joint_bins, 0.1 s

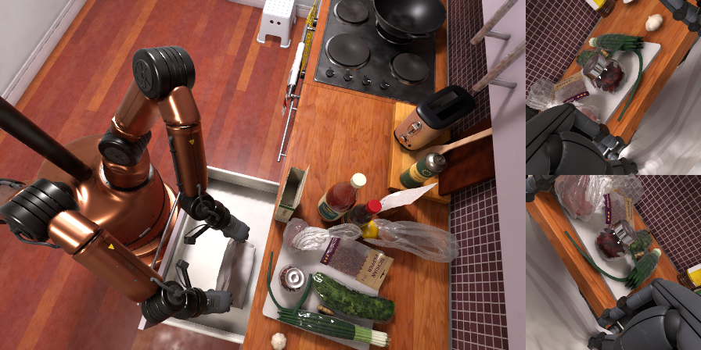R joints -54 64 -39 77 -120 -34 116, 527 198 959, 0 0 -100, 58 81 0, 4, tips 14 26 106, 20 42 106, 3 43 106, -11 39 102. L joints 47 12 38 134 -102 37 107, 409 314 961, -1 0 -100, -81 -59 1, 2, tips 13 -26 105, 18 -41 105, 3 -41 106, -10 -39 102. Torso joints 94. Camera 549 261 1833, -29 24 -93, 52 85 6

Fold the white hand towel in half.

124 130 123 131 123 122 133 0 128 128 128 128 128 128 128 128 128 128 128 128 127 130 128 129 140 128 120 0 128 128 128 128 128 128 128 128 128 128 128 128 128
